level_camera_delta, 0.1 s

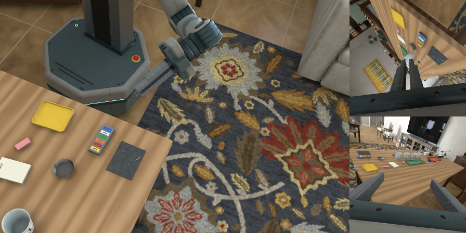R -658 844 834, 37 26 -89, -90 -13 -41, 128. L -8 918 644, -73 37 -58, 55 82 -18, 9. Camera 1070, 9 85 52, 100 -10 0

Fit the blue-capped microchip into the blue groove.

R500500501500500500500 L481517464554473519501
